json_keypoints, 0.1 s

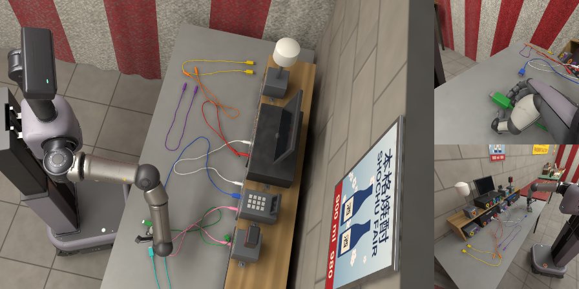R 316 -309 -2, -42 24 -88, 46 89 2, 16, tips 14 19 90, 14 59 91, 5 36 62, -8 34 56. Base. Camera 357 -803 1816, 15 40 -91, 98 -21 7
{"arm": {"points": [366.3, -337.0, 103.1, 307.4, -324.9, -2.2, 324.0, -292.6, -1.6], "thumb": [14.4, 18.7, 89.8], "index": [14.0, 58.8, 91.3], "middle": [5.3, 36.5, 62.1], "ring": [-8.1, 33.6, 55.8]}, "base": [0.0, 0.0, 0.000]}

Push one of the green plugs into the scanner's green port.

{"arm": {"points": [365.7, -336.6, 100.8, 308.0, -321.5, -4.4, 322.0, -294.3, -3.8], "thumb": [14.1, 22.4, 90.1], "index": [14.5, 54.1, 91.8], "middle": [4.5, 36.5, 62.2], "ring": [-8.2, 34.0, 55.6]}, "base": [0.3, 0.0, 0.001]}
